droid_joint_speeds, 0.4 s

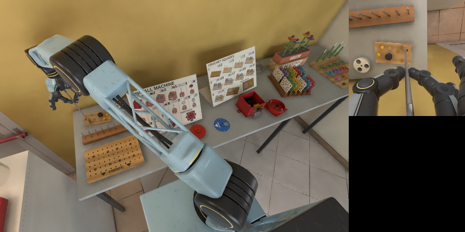R joints -34 57 -7 58 7 66 -54, 813 453 224, 0 0 -100, 15 99 0, 2, tips 0 -14 175, 30 95 177, 0 11 178, -30 94 176. Torso joints 626. Base. Camera 9 176 919, 56 -23 -80, -38 -93 0

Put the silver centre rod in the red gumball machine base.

[-0.03, -0.45, -0.15, 0.48, 0.08, -0.02, -0.15, 1.00, 0.000, 0.000, 0.000, 0.000, 0.000, 0.000, 0.000, 0.000, 0.000, 0.000, 0.000, 0.000, -0.002, 0.000, 0.000, 0.000]
